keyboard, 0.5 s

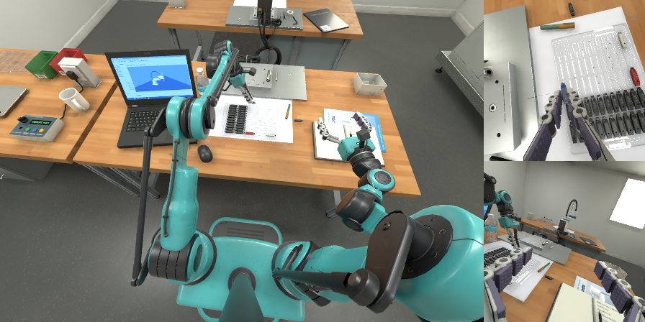R 330 492 435, -13 7 99, 99 -6 13, 116. L 38 671 714, 42 91 -4, -9 0 -100, 11. Camera 1499, 0 88 47, 100 0 0

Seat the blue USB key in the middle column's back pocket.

L> d7 f19 s1 j1 x5
